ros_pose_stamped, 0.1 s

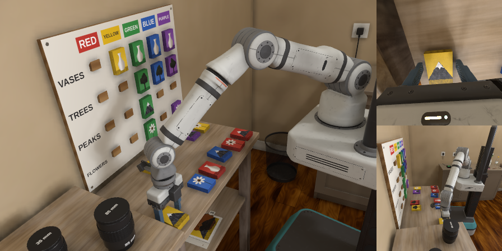R 328 612 783, 0 0 -100, 13 -99 0, 72. Camera -200 1028 1436, 62 -63 -47, -74 -66 -9
pose: {position: {x: 0.3276, y: 0.6122, z: 0.7828}, orientation: {x: 0.998, y: 0.067, z: 0.000, w: 0.001}}
gripper: {position: 0.0724}

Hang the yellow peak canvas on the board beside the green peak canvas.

pose: {position: {x: 0.3276, y: 0.6123, z: 0.7765}, orientation: {x: 0.998, y: 0.065, z: 0.000, w: 0.001}}
gripper: {position: 0.0544}
